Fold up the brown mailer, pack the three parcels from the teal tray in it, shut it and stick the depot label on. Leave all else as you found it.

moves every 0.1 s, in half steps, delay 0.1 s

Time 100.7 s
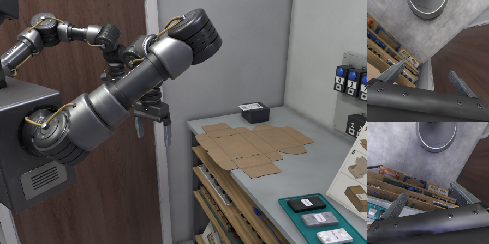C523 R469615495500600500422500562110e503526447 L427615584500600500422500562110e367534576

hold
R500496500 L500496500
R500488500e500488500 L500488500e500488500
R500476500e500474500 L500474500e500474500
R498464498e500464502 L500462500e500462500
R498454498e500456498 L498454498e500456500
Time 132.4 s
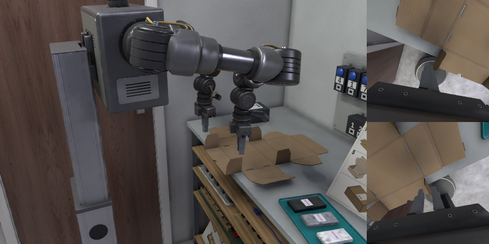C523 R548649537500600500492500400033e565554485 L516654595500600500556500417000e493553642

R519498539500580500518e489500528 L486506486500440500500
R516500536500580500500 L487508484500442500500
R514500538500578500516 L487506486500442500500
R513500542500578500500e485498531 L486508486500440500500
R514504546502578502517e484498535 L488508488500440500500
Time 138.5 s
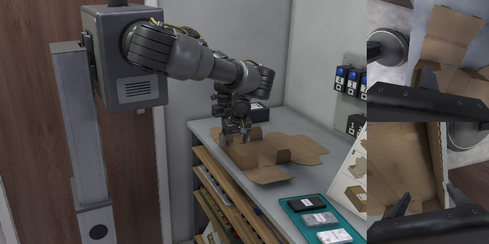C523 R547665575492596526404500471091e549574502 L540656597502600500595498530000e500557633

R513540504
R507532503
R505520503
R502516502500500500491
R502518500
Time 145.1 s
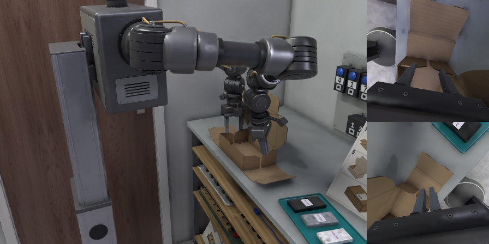C523 R570645521524596512472518406003e571546462 L550657599501600500596499529057e505558627

R534512452499430480495e504488414
R534534439499438484500
R533562432498452488500e484550393
R527592443499472492500e476578419
R518608463502490498500e475584458
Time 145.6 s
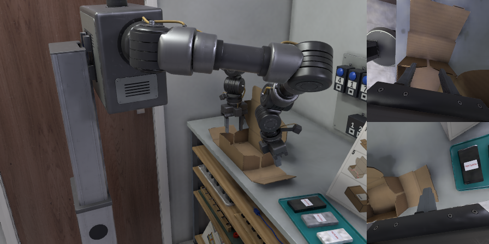C523 R578654505528593524526517405000e569553439 L550657599501600500596499529057e505558627

R508590488506498501500e481562483
R501558508511500504500
R496528523519500505500
R495508529526500508500 L498522502
R495488529526500508500
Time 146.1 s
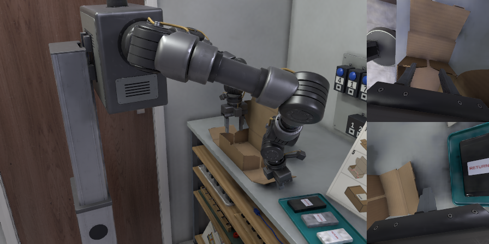C523 R578670505526590535528527408000e565564434 L550657599501600500596499529057e505558627

R497472529524500508500
R495470529521500507500
R494474536519500507500
R494482536517500505500
R494490536515500504500
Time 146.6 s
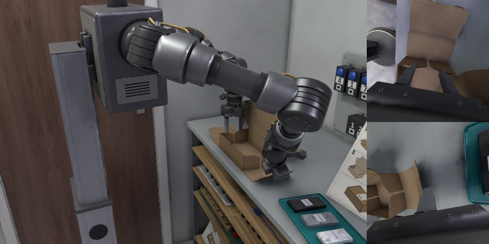C523 R576664511521584551526545415000e564564428 L550657599501600500596499529057e505558627

R494502536511500502500
R492506536507500503527
R494484539
R497462543500500502540e514478522
R501458544500500500540e517472528
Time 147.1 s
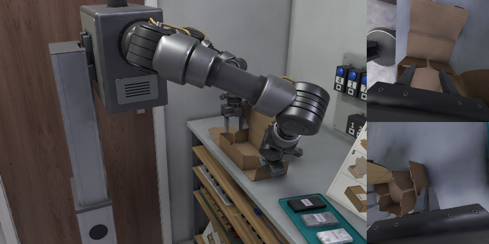C523 R573660520519579558524553419022e564565431 L550657599501600501596499529058e505558627

R506470546500500500540
R505486556500500500540
R505494566502500500518
R500500575502502500500
R494502576500504498471
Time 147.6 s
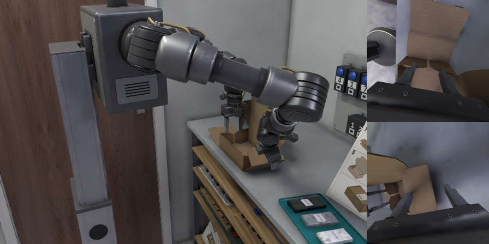C523 R573654534518579559525554420076e567564443 L550657599501600500596499529057e505558627

R491502577493504495500
R490502571488502492500
R494504548e500498563
R499504520496500499500
R505504503
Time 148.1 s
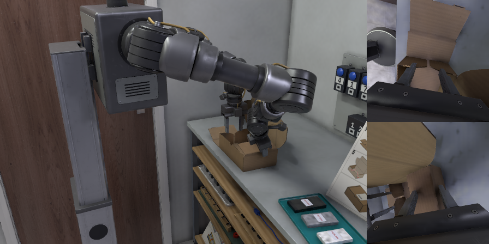C523 R570654549523581554525549416053e567564459 L550657599501600500596499529057e505558626

hold
R504508501496500499500
R505532503469502487500
R505556505441504475494
R506566501430502471500
